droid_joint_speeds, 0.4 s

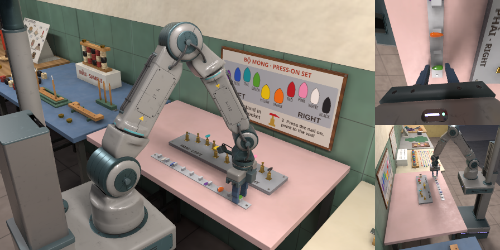R joints -2 30 -21 126 23 28 42, 445 -110 845, 0 0 -100, 98 20 0, 38. Torso joints 500. Base. Camera -279 -731 1581, 56 69 -45, 78 -63 1

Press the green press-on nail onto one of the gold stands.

[-0.01, -0.01, -0.01, 0.00, -0.01, 0.01, 0.01, 1.00, 0.000, 0.000, 0.000, 0.000]
